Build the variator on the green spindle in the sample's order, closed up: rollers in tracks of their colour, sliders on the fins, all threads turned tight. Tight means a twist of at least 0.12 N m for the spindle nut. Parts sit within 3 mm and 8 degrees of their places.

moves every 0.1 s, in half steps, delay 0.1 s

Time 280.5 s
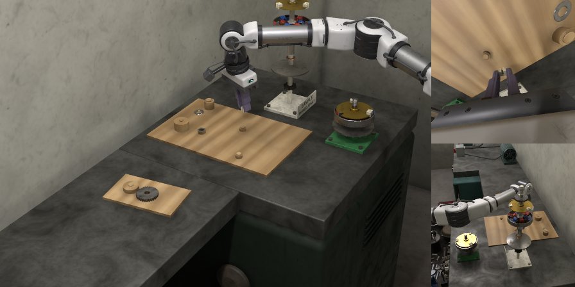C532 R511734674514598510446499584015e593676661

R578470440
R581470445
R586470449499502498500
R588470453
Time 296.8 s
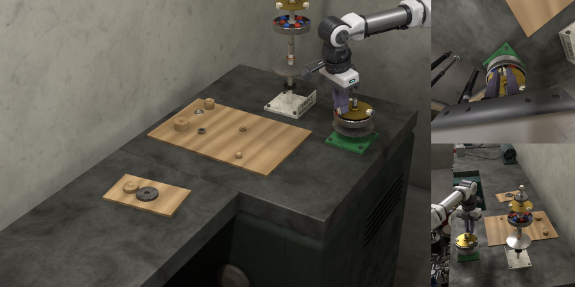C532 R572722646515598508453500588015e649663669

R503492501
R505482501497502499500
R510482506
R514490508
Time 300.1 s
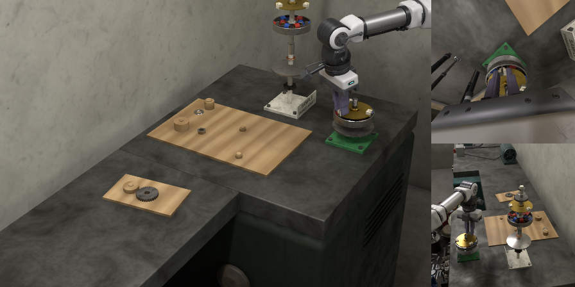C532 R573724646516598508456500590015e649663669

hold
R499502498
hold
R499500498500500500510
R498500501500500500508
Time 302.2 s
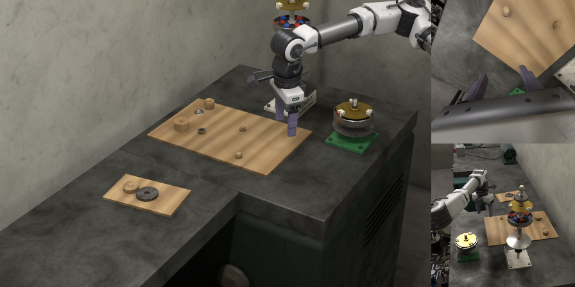C532 R531725628499600506471494596069e615664664

R395518453497510515500
R395518453497512515500
R396518454497512515500
R396520454497512515500
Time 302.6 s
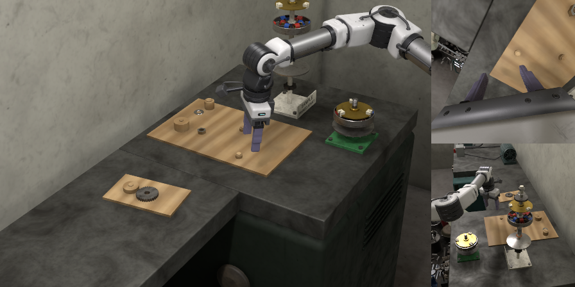C532 R508729617489599505480493598069e597668656

R395518453496512514500
R395518453496512514500
R395518455497512515500
R396518454497510515500
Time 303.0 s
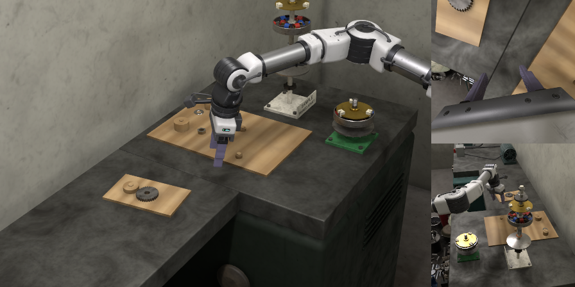C532 R486732607480598504490494599069e581672645

R396520454495510515500
R396520454495512515500
R396518454495512515500
R403516457496510514500
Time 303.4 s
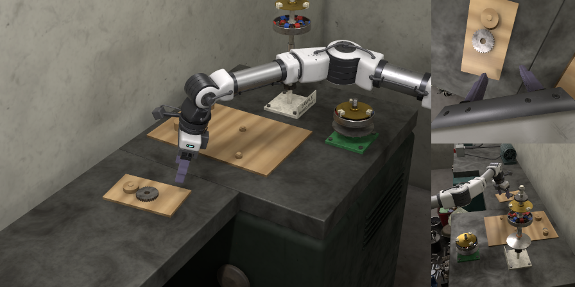C532 R463736597471596503499497600069e567678628

R413516463495508512500
R437512472497506511500
R460508484500506507500
R479502496
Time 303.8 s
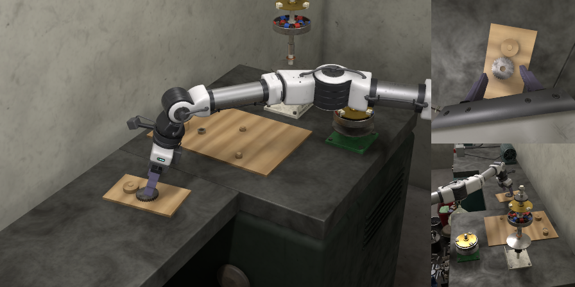C532 R447739589464593502504499600069e558684607

hold
R498500501
hold
hold
R500506500498500501500
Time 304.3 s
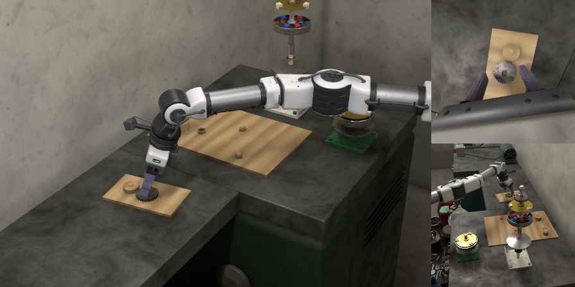C532 R446739589463593503505499600069e556685602

R501510502
R501512502
R500510500
R500510500
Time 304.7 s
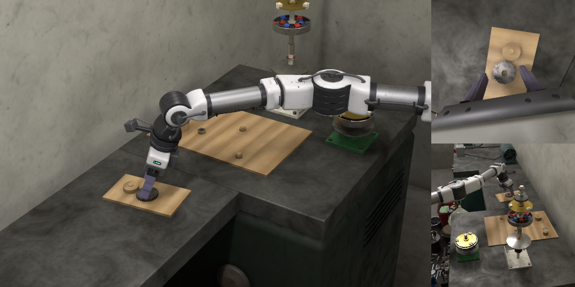C532 R446741589463593502505500600069e557685603

R501512502498502501500
R501512502
R500512500500500500500
R499512498
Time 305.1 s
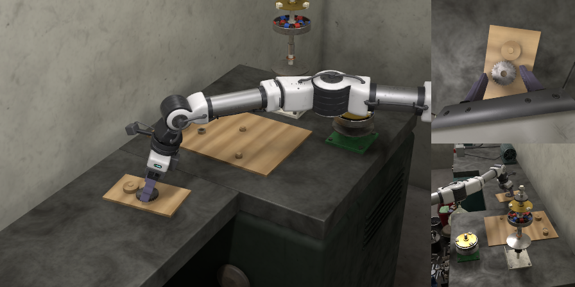C532 R446743590463593502506501600069e557687604

R500512500
R501512502
R500510500
R500500500
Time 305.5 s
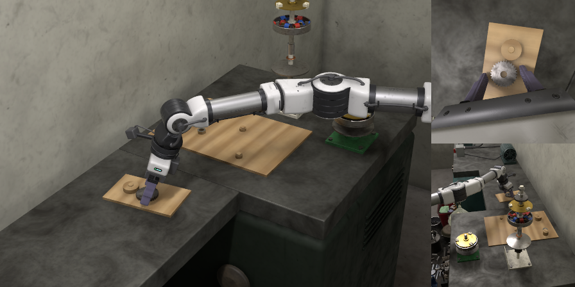C532 R446746589462593502506501600069e557688604

hold
hold
hold
hold
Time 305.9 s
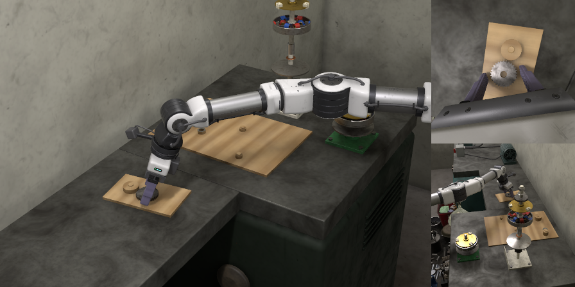C532 R446746589463593502506500600069e557688604

hold
hold
R500500500500500500495
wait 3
R500500500500500500495
hold
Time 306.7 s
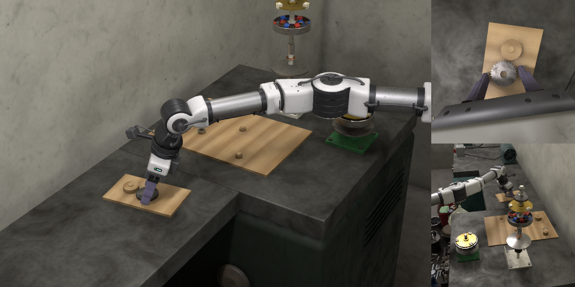C532 R446746589463593502506500600059e557688604

R500500500500500500495
hold
R500500500500500500495
hold
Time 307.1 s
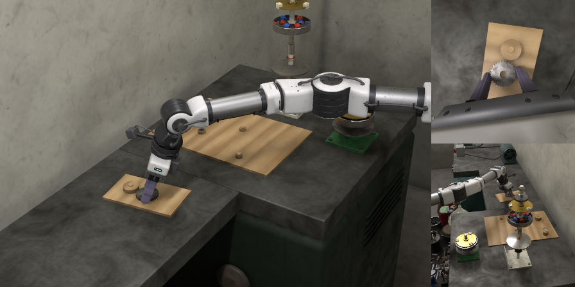C532 R446746589463593502506500600054e557688604

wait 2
R506476503500502500500
R518452508500506500500
R545448522498516497500
R575460532496526493500
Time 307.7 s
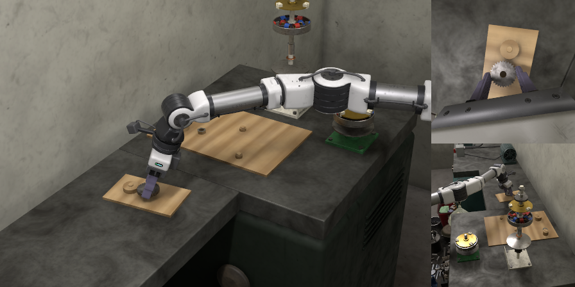C532 R447742590463593502507500600053e558684608

R593472540496532493500
R599478542496534493500
R599480542498534492500
R599480542498534492500
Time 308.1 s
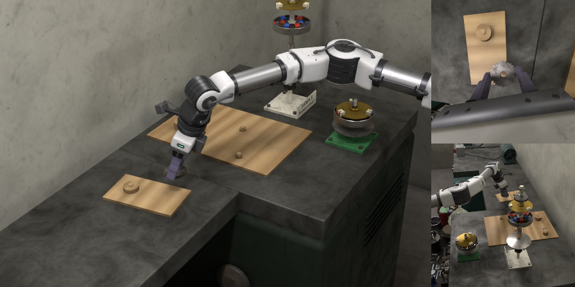C532 R466734598467594508530503595053e568676629

R599482542499534494500
R599482542499534494500
R599482542499534494500
R599482542500536496500
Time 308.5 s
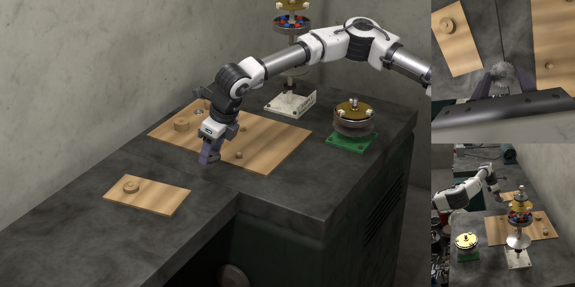C532 R487730607474596514553502585053e581668643

R599480542500536496500
R599480542500536496500
R601480540501536497500
R601480540503534498500e567482539
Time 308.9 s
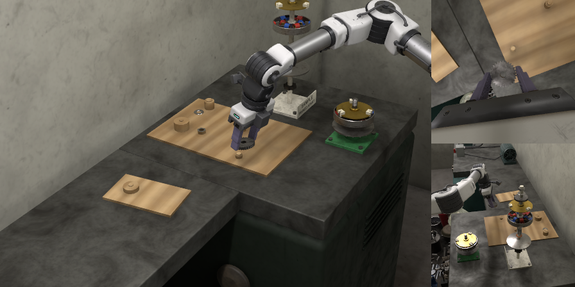C532 R509726616481596520573501568053e596661653

R599480542503534498500e568498541
R597482543503536498500e571494534
R597482543503536498500
R598480540504534500500
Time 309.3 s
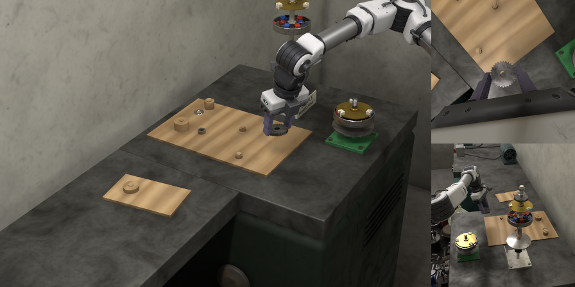C532 R530722625488596526588499547053e611658661

R601480540504534500500
R599480542505536501500
R599480542505536501500e585510517
R596480541505534501500e585520517
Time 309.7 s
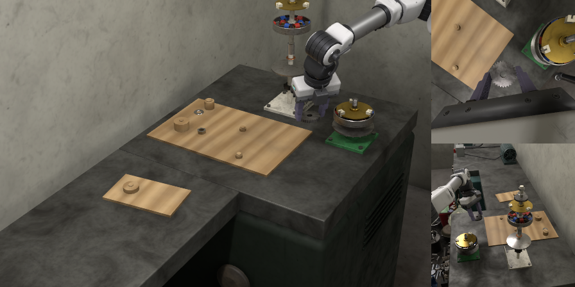C532 R552718633495595531597498522053e630653665

R588482539505532501500e583504507
R578482533506528503500
R557488522505520501500
R534492515504512500500
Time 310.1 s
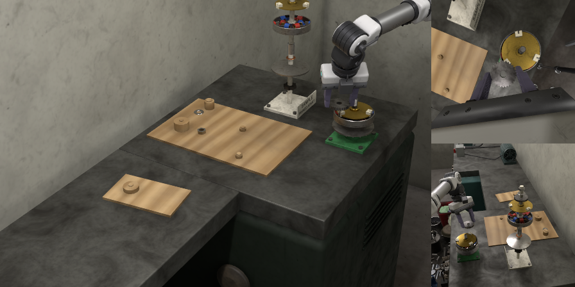C532 R571714641501593536600500499053e648654666

R516496507502506499500
hold
hold
hold
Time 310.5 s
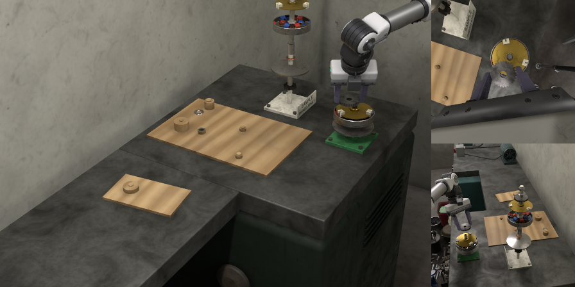C532 R576713643503593537600499493053e653653666

R500500504
R504500507
R507500508
R508500509
R506502510
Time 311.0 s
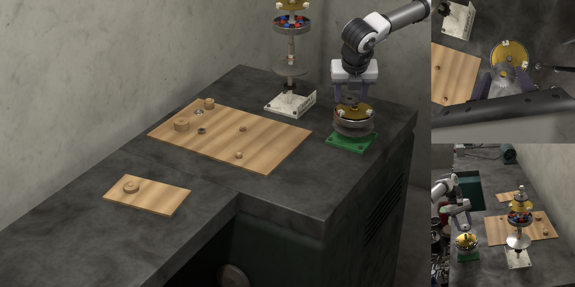C532 R577713644503593537600500493053e654654666

R505502509
R507500508
R508500509
R508502509
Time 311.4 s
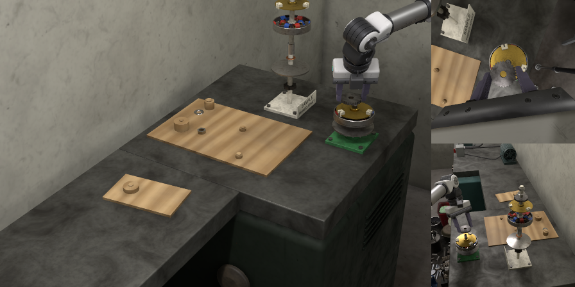C532 R578714646503593537600500494053e657654666

R505502509
R505502509
R506502510
R508502509
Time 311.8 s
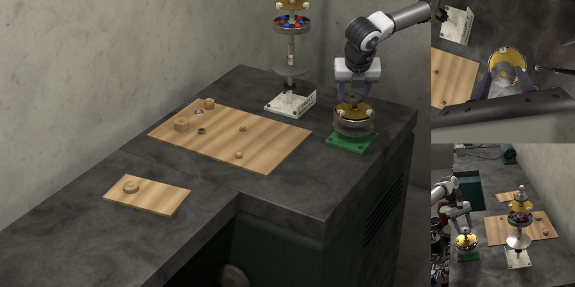C532 R579714648503593537600499494053e659655666

R507502508
R505502509
R505502509
R505502509
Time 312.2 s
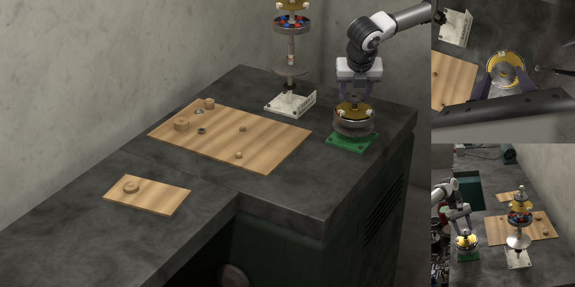C532 R581715650503593537600500494053e662656665

R505504504
R500506500
R499506498
R500504500
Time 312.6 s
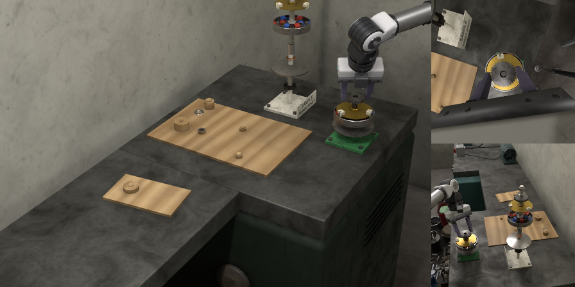C532 R582716652503593537600500494053e663657665

R500506500
R500506500
R500506500
R500506500
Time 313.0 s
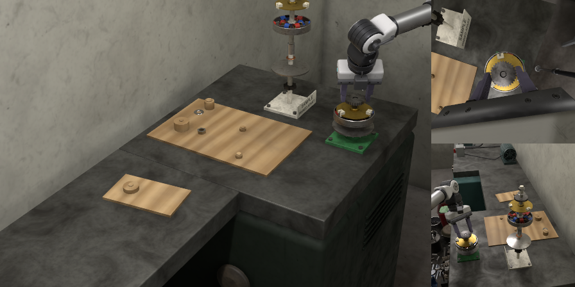C532 R582717651503593537600500494053e663657666

R500508500
R500510500
R500510500
R500510500
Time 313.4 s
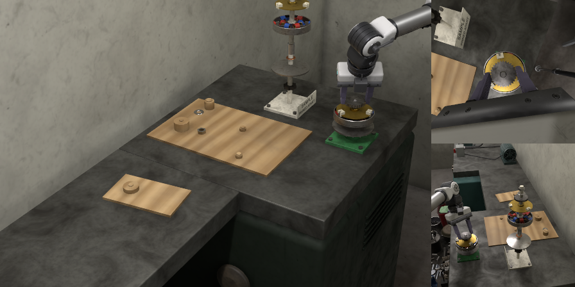C532 R582719651503593537600500493053e663658666

R498510501
R498508501
R498506501
R498506501
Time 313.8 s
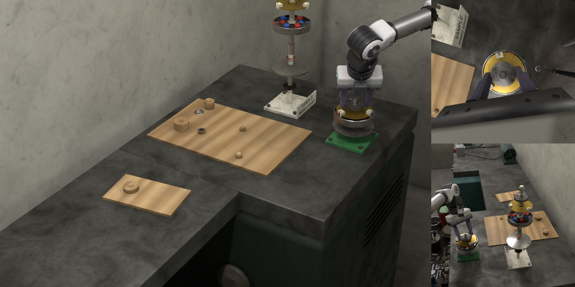C532 R582721651503593537600499493053e662659666

R498506501
R498506501
R498508501
R498500501
hold
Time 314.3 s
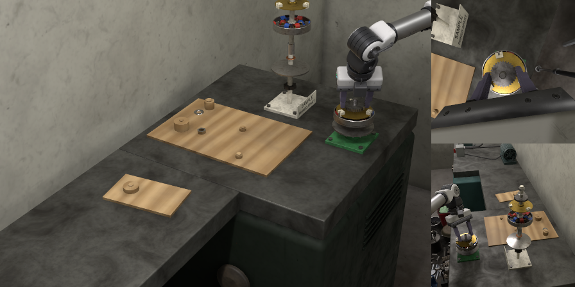C532 R582722651503593538600500493053e662659666

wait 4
R498500501500500500510
hold
hold
R498502501501500502500
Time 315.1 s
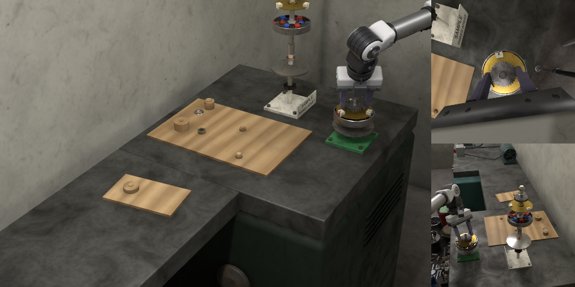C532 R582722651503593537600499493053e662659666

hold
R500486500
R499462498500502500495
R479452503497514502500
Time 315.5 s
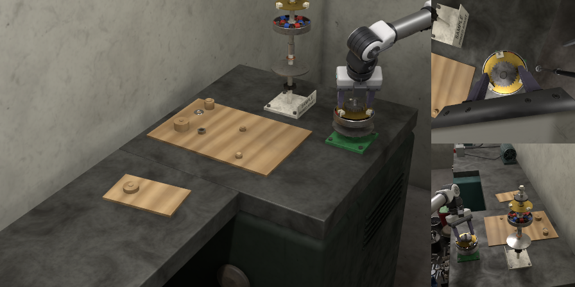C532 R581721652503593538600500493063e662659666

R450456509493534504500
R427474513491550505500
R413492514491558505495
R415500513493558504500
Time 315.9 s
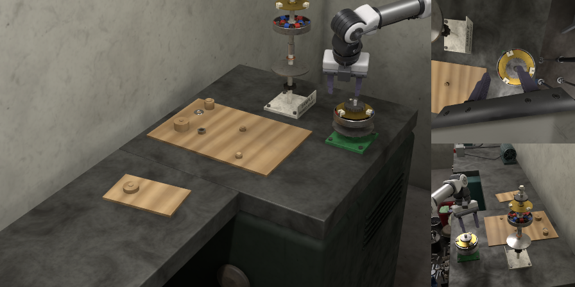C532 R572712653509594532596501471058e652654666

R424502512496552500495
R443502510497540499500
R462502506498528501495
R479502503499516503500
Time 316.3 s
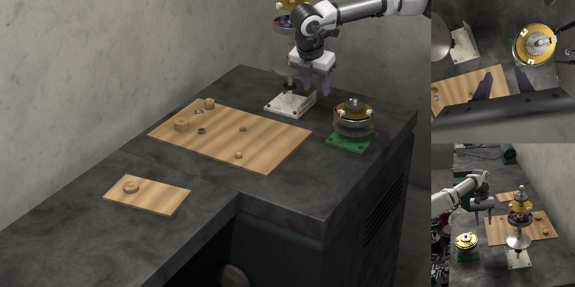C532 R556713656519595523577500437048e632653665

hold
hold
hold
B501497505
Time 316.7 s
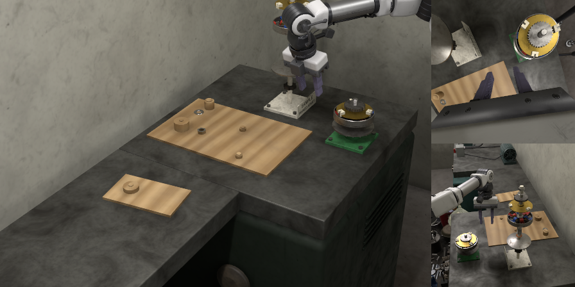C532 R553713656520596521573500431043e629654665

B502489519
B504479535
B506473544
B506473544
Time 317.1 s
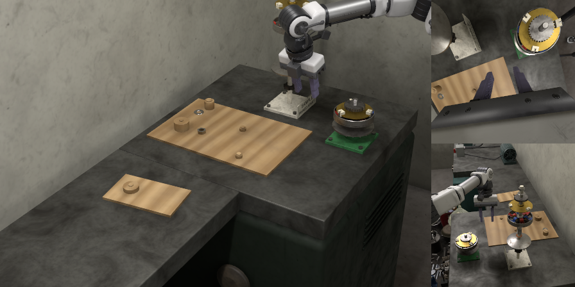C532 R550713654519596522575500434043e625654665

B505479535
B502489519
B503495508
B509491510
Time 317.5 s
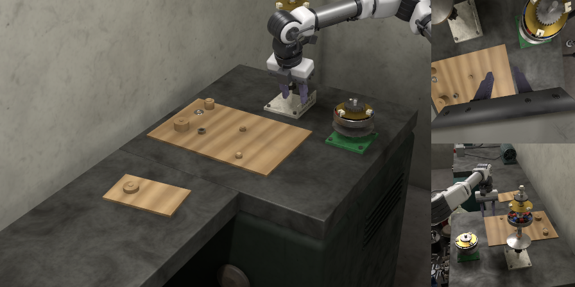C532 R541713646516596524583500444043e615654666

B517481519
B524472528
B528468532
B529467533
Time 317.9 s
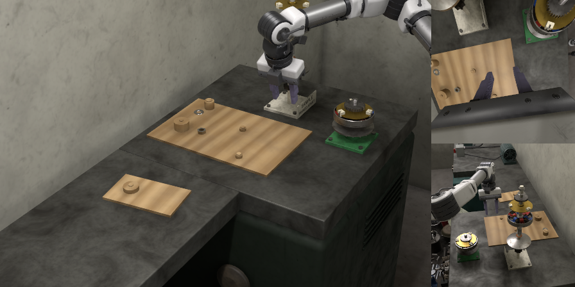C532 R533713646515596525586500448043e606654670

B526470530
B520476524
B513485515
hold
